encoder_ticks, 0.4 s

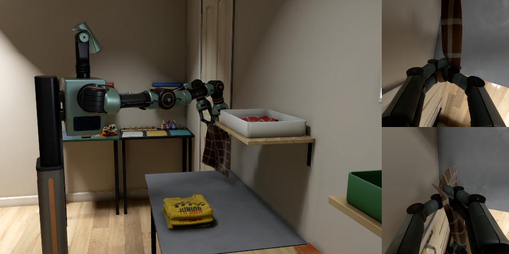R joints 83 -14 20 -4 -87 -159, 763 -82 1079, 28 3 -96, -95 14 -27, 0, tips 0 -2 145, 12 4 146, -12 3 147. L joints 75 -9 36 9 -92 6, 760 93 1079, 27 -24 -93, -96 2 -29, 0, tips 0 0 143, 12 -4 147, -12 -4 147. Torso joints 723. Base. Camera -88 -1653 1413, 38 91 -18, 92 -38 1
2993,1891,2279,2004,1060,236,0,0,-2,145,12,4,146,-12,3,147,2900,1950,2453,2152,999,2120,0,0,0,143,12,-4,147,-12,-4,147,723,0,0,2048

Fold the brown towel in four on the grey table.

2973,1890,2322,1999,1039,234,0,0,23,129,12,-15,136,-12,-19,135,2890,1948,2476,2150,987,2122,0,0,-21,129,12,16,136,-12,17,135,723,32,1,2048
